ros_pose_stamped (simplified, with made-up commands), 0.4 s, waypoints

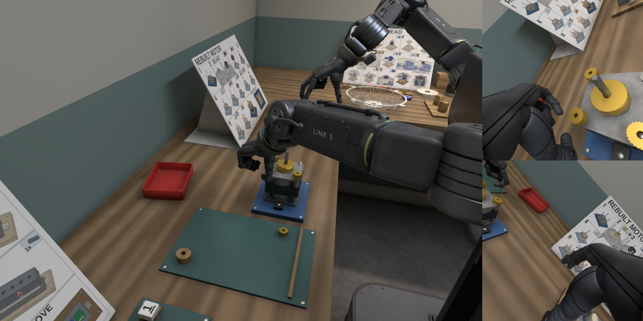R 452 -117 173, 0 0 -100, 98 18 0, 81, tips 13 -11 103, 20 88 105, 6 90 105, -8 34 56, -18 33 50. L 557 186 85, 0 0 -100, -79 61 0, 16, tips 12 -20 90, 16 -60 92, 5 -36 62, -8 -35 53, -18 -34 47. Base. Camera 437 775 482, 23 -83 -51, -96 -28 2
right_pose: {position: {x: 0.4521, y: -0.1168, z: 0.1729}, orientation: {x: -0.641, y: -0.768, z: 0.001, w: 0.000}}
right_gripper: {position: 0.0806}
right_thumb: {thumb_x: 0.0127, thumb_y: -0.0106, thumb_z: 0.1032}
right_index: {index_x: 0.0203, index_y: 0.0880, index_z: 0.1047}
right_middle: {middle_x: 0.0056, middle_y: 0.0900, middle_z: 0.1052}
right_ring: {ring_x: -0.0084, ring_y: 0.0339, ring_z: 0.0557}
right_little: {little_x: -0.0179, little_y: 0.0325, little_z: 0.0498}
left_pose: {position: {x: 0.5573, y: 0.1862, z: 0.0855}, orientation: {x: -0.440, y: 0.898, z: 0.000, w: 0.001}}
left_gripper: {position: 0.0158}
left_thumb: {thumb_x: 0.0115, thumb_y: -0.0196, thumb_z: 0.0900}
left_index: {index_x: 0.0156, index_y: -0.0595, index_z: 0.0917}
left_middle: {middle_x: 0.0055, middle_y: -0.0365, middle_z: 0.0618}
left_ring: {ring_x: -0.0082, ring_y: -0.0349, ring_z: 0.0534}
left_little: {little_x: -0.0181, little_y: -0.0340, little_z: 0.0469}
base: {forward: 0.0000, left: 0.0000, turn_left: 0.000}

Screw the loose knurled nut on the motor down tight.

right_pose: {position: {x: 0.4522, y: -0.1182, z: 0.1726}, orientation: {x: -0.641, y: -0.768, z: 0.000, w: 0.001}}
right_index: {index_x: 0.0205, index_y: 0.0892, index_z: 0.1042}
right_middle: {middle_x: 0.0057, middle_y: 0.0900, middle_z: 0.1052}
right_ring: {ring_x: -0.0084, ring_y: 0.0340, ring_z: 0.0558}
right_little: {little_x: -0.0176, little_y: 0.0326, little_z: 0.0492}
left_pose: {position: {x: 0.5433, y: 0.1905, z: 0.0887}, orientation: {x: -0.587, y: 0.809, z: 0.000, w: 0.001}}
left_gripper: {position: 0.0169}
left_thumb: {thumb_x: 0.0131, thumb_y: -0.0181, thumb_z: 0.0904}
left_index: {index_x: 0.0154, index_y: -0.0603, index_z: 0.0916}
left_middle: {middle_x: 0.0050, middle_y: -0.0365, middle_z: 0.0625}
left_ring: {ring_x: -0.0082, ring_y: -0.0339, ring_z: 0.0547}
left_little: {little_x: -0.0181, little_y: -0.0340, little_z: 0.0482}
base: {forward: 0.0002, left: 0.0003, turn_left: 0.001}
